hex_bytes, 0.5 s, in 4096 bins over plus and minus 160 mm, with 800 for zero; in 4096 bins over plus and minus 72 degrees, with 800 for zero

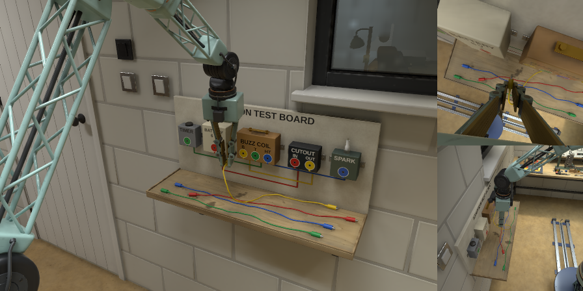R 9 538 1134, 3 100 8, 94 0 -33, 13. Camera 706, -1 39 92, 100 3 0

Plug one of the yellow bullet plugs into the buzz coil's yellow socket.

92B95A77E7F28028FFFFF
